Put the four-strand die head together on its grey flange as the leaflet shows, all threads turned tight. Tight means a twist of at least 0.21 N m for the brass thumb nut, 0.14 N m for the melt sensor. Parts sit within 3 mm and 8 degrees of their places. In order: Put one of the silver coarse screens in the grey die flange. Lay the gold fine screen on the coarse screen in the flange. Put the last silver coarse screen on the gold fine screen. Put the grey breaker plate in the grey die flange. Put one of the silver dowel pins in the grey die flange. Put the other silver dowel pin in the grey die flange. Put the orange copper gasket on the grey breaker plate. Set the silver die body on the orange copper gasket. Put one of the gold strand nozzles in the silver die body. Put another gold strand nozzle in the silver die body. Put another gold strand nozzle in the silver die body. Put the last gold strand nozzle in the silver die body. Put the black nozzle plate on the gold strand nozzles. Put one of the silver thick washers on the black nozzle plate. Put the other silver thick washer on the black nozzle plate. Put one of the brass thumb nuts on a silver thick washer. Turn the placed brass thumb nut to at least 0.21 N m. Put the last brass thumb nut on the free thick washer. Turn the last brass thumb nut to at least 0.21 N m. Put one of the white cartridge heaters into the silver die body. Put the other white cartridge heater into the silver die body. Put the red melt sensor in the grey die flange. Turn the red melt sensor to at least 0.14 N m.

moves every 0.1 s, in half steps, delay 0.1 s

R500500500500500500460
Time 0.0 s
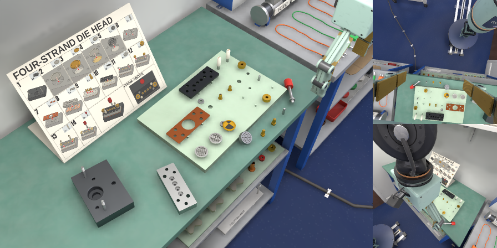C553 R590683428500600500430500428176e600521340

R489506499500500500460
R471518496500500500460
R446534493500500500460
R423548491500498500460
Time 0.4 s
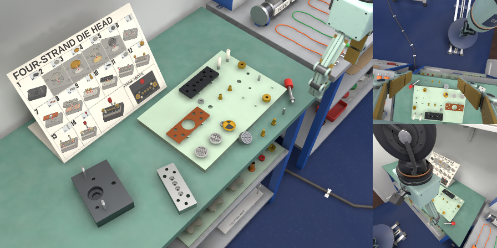C553 R586686428500600500430500428142e599521341

R409556491500498500460
R403558491500498500460
R404558489501498503460
R402560488501498503460
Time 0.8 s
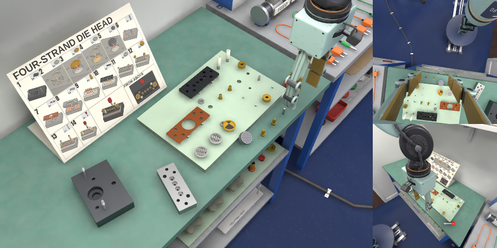C553 R568697426502600499431501428085e589526347

R402560488
R401560490
R402560488502498505500
R401560490
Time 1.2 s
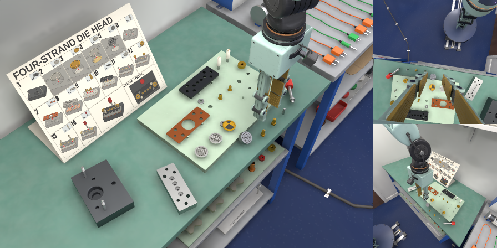C553 R548710423502600499432501427052e576532354

R401558490500498504500
R401560490500498504500
R404562489
R406566490
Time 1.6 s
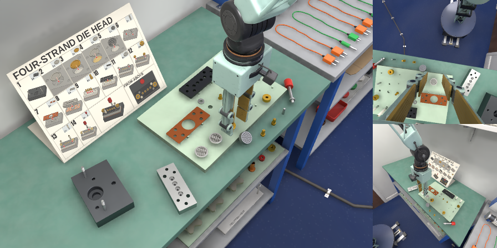C553 R528722421502600499433501426052e561540360

R416568492500498504500
R431572492
R453560496
R475546497
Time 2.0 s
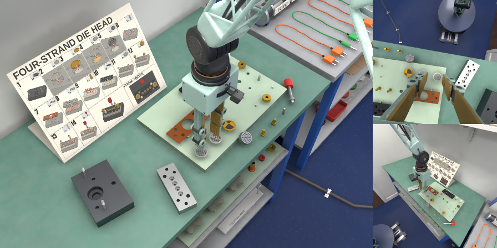C553 R512736419502600499433501425052e547551366

R489530499
R497518501
R500512500
R500506500
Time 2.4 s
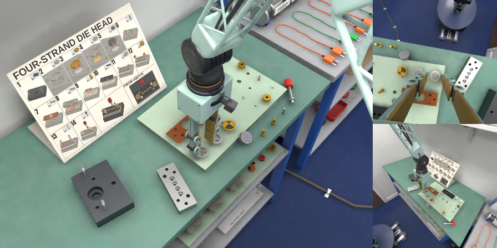C553 R509742419501600499433500425052e543556369

hold
hold
R500502500
R498516499
R496530500
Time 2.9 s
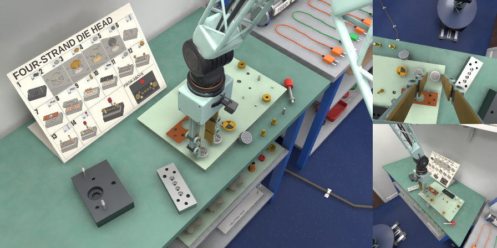C553 R509743419500600500433500425052e543557369

R497532501
R500524500502500501500
R500514500
R498508499
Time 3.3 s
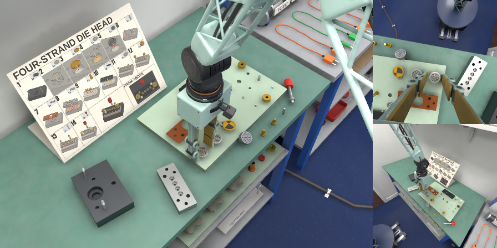C553 R509749419500600500433500425052e540560372

R500504500
hold
hold
R499500502500500500460
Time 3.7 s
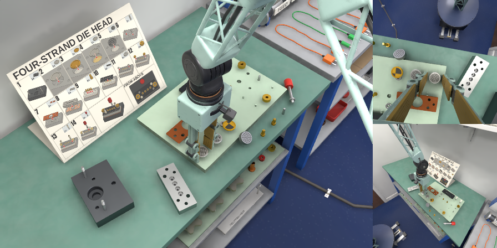C553 R509750419500600500433500425052e540561373

R499500502500500500460
R500500500500500500460
R500500500500500500460
R500500500
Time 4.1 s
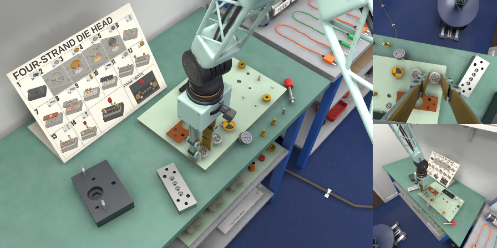C553 R509750419500600500433500425039e540561373

hold
hold
R496484498
R489468495
R468460483
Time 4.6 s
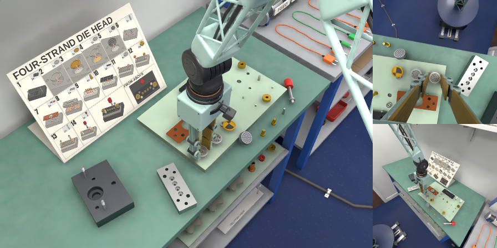C553 R508748419500600500433500425038e540560372

R443470471
R415480461
R402486455
R396492452
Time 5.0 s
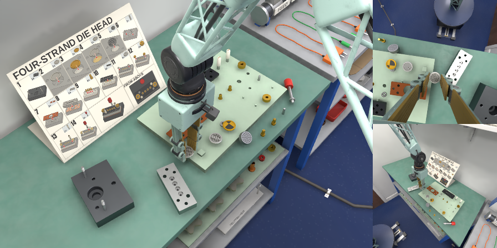C553 R495742413501600501433501426038e536557365

R397492450
R396490452
R396490452
R396492452
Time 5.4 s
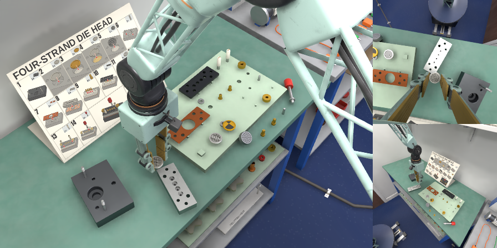C553 R474740403501600501433502425038e523558356

R397494450
R397492450
R398492453
R406494456
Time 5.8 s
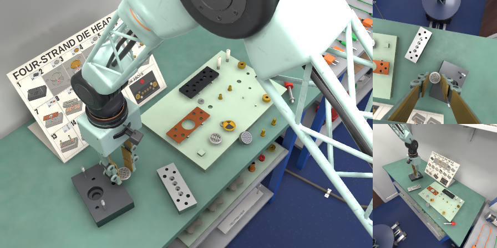C553 R453738393501600501433501425038e512562347

R418502462
R442510473
R465514484
R484514492
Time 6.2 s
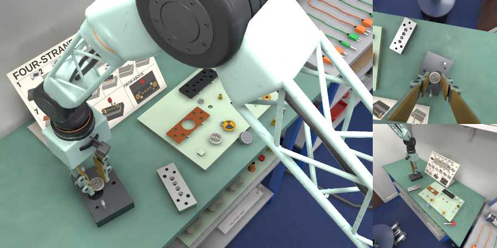C553 R438739386501600501433501425038e503566341

R495512497
R498510499
R500506500
hold
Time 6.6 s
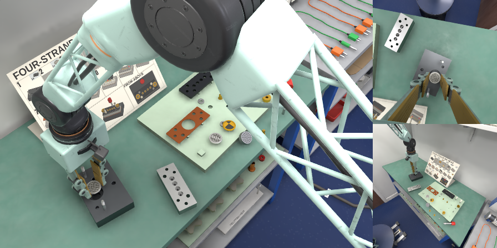C553 R436741385500600500433500425038e502568342

hold
R500516500
R501530498
R501534498
R501522498
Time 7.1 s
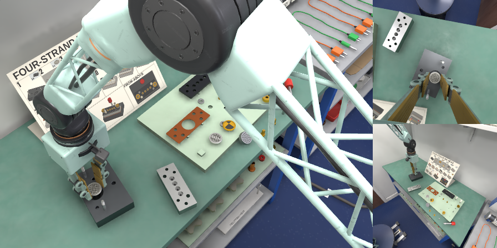C553 R436744385500600500433500425038e500570342

R500514500
R500512500
hold
hold
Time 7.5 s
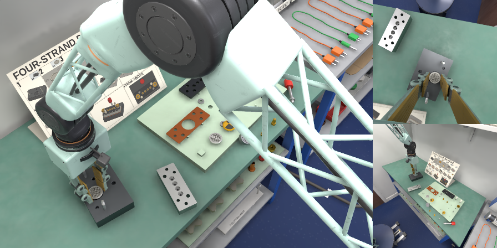C553 R436747385500600500433500425038e499572343

R500506500500500500510
hold
hold
hold
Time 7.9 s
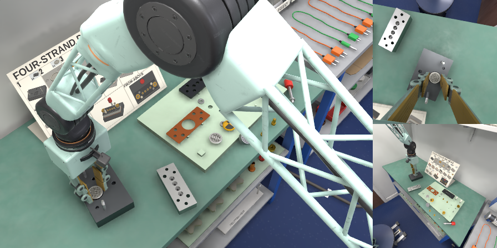C553 R436747385500600500433500425043e499572343

hold
hold
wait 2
R504490502
R508474506
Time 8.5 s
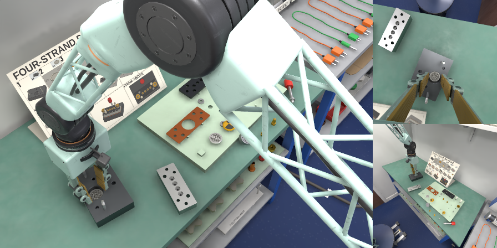C553 R436747385500600500433500425048e499572343

R529466518
R551472532
R575484548
R589492554498502499503
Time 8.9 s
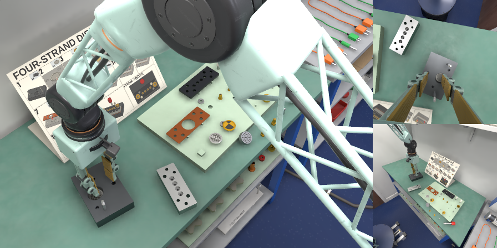C553 R444742389499600501433500425049e504567344

R594496559
R594496559
R594498559
R594498559
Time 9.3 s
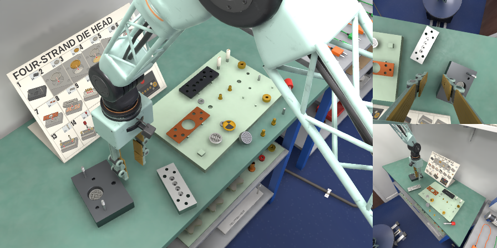C553 R463741401499600499433499426052e516562353

R596498560
R594496559
R595496557
R595496557
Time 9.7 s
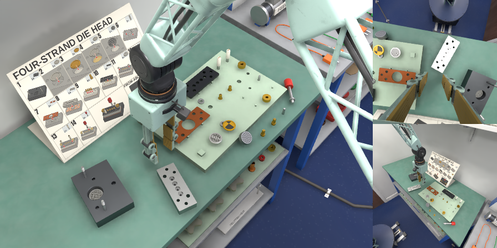C553 R483740413499600499433498426052e527560361

R594498559
R596500560
R594498559
R596496560
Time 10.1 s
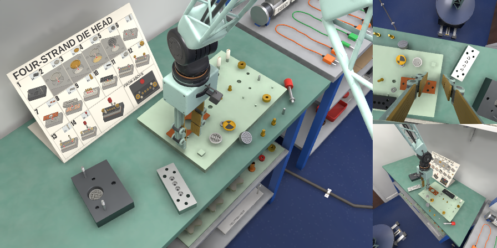C553 R502740425499600499433498426052e540558369

R594496559
R592498558
R584502552
R570508543
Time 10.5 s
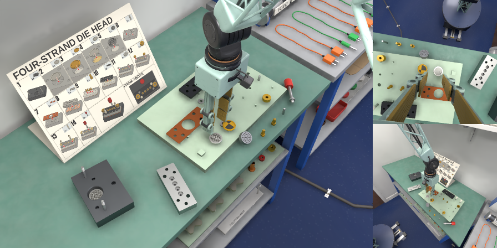C553 R522739437499600499433498426052e552558377

R548514529
R529516518
R514516509
R505512504
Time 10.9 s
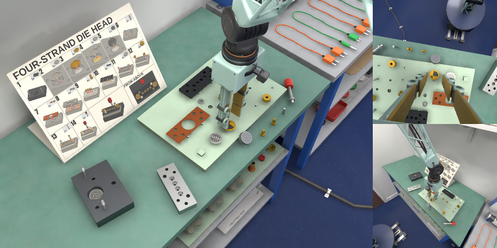C553 R531742443499600499433499426052e559560382

hold
R500504500
hold
R500502500
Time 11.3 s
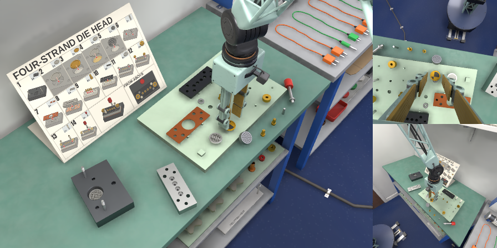C553 R531743443500600500433500426052e559561383

hold
hold
R498514499
R499528497
R499532497
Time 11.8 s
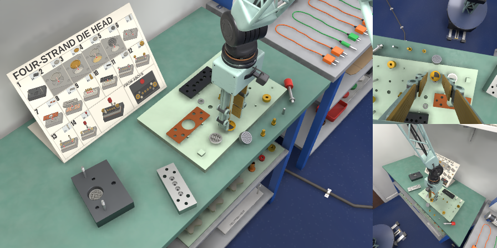C553 R531745443500600500433500426052e558562383

R501522498
R500512500
R499508502
R500504500
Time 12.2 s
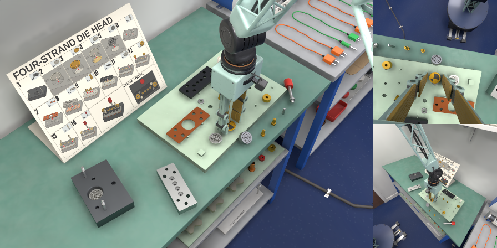C553 R531749443500600500433500426052e557565385

hold
R500500500502498501460
R500500500500498500460
R500500500500500500460
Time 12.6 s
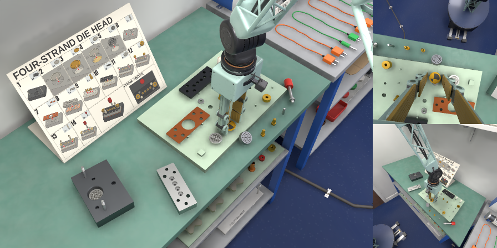C553 R531750443500600500433500425050e557565386

R500500500500500500460
R500500500500500500490
R500500500500500500490
R500500500500500500490
hold
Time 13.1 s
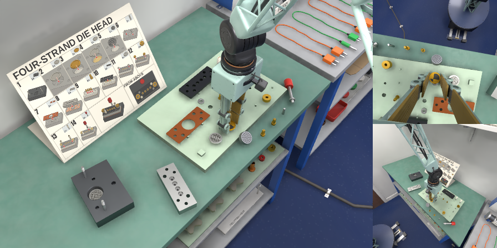C553 R531749443500600500433500425038e557565386

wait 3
R498484499
R492470494
R471464482
R449474468
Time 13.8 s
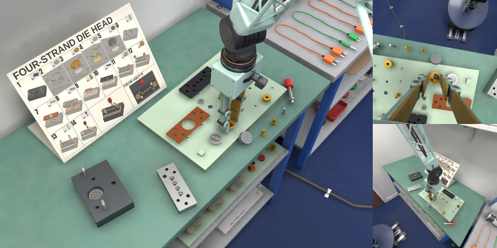C553 R530745442499600500433500425038e557563384

R426486455
R412490446
R405496443
R404498440
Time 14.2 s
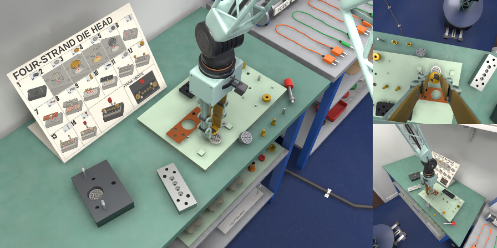C553 R514742433501600501433501425038e549560376

R404498440
R404498440
R406498441
R406498441
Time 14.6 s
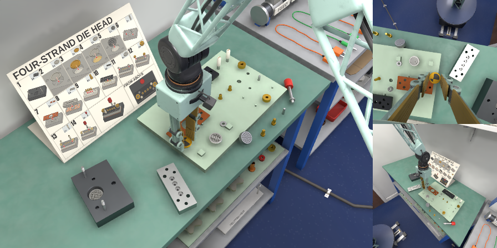C553 R495742420501600501433501425038e536560368

R406498441
R405498443
R405498443
R408498442
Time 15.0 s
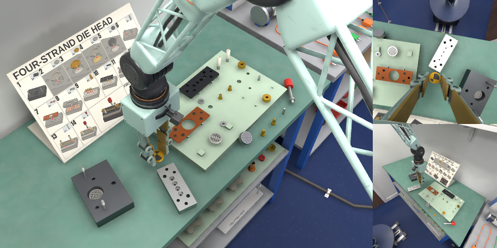C553 R475742409501600501433501425038e524561359

R406496441
R405496443
R406498441
R408500442
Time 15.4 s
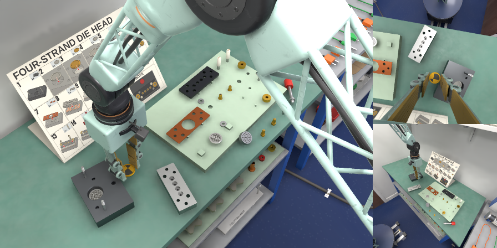C553 R456741397501600501433501425038e513563351

R416504448
R432506457
R452512471
R471516482
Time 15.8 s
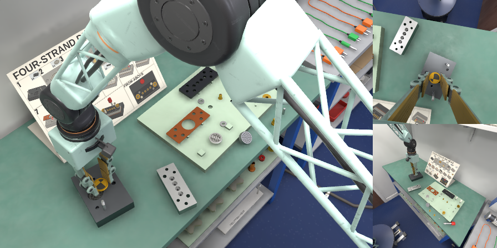C553 R440741386501600501433501425038e503567343

R485516493
R495512497
R500508500
R500504500
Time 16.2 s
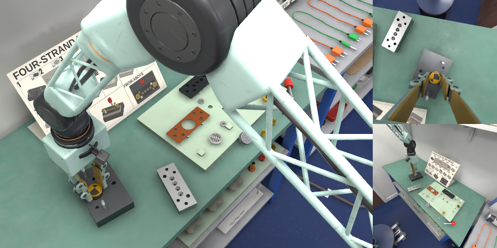C553 R437744385500600500433500425038e500570342

R500502500
hold
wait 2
R500506500
R500512500
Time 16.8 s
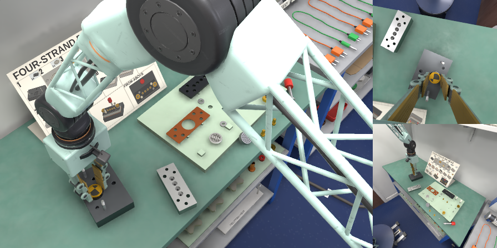C553 R437745385500600500433500425038e500570343

R500514500
R500508500
R500504500
hold
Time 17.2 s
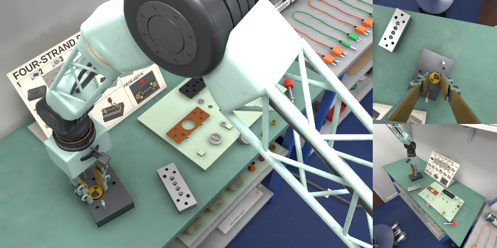C553 R437747385500600500433500425038e499571343

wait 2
R500500500500502500510
hold
R500500500500500500500
hold
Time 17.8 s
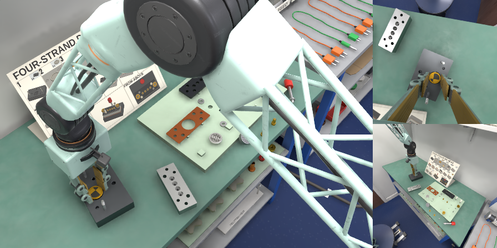C553 R437747385500600500433500426045e499571343

hold
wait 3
R504484502
R511468505
R533462520
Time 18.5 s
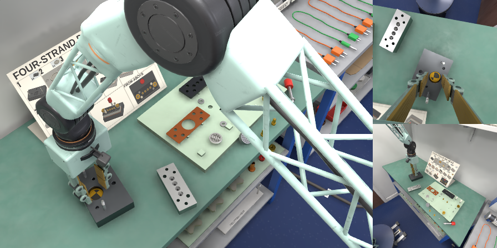C553 R437745385500600500433500426049e500571343

R559474534
R584486547
R597492553498500499503
R603496558
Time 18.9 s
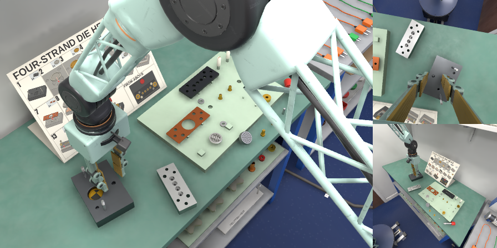C553 R450740392499600500433500426049e508564346

R605498559
R604498557
R604496557
R602496556502500496500
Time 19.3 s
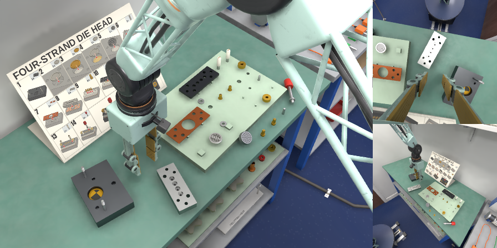C553 R471740404498600499433499426052e520560355

R601498558
R603500558
R603498558
R604496557
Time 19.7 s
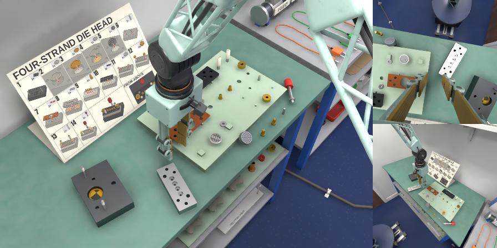C553 R493739416499600500433499425052e533557363

R602496556
R595500552
R582506547
R559512534
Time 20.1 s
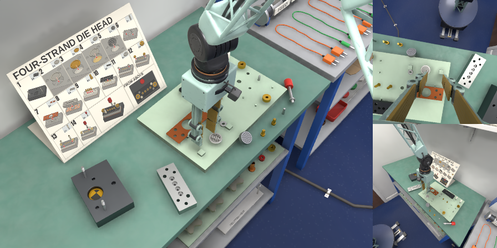C553 R513739427499600499433499425052e546556371

R538516522
R519516511
R508514506
R502510501
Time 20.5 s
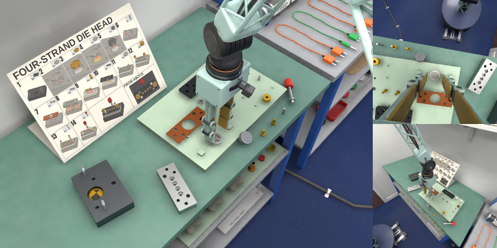C553 R520742431499600500433499426052e551557376

R500506500
hold
hold
hold
R486494511
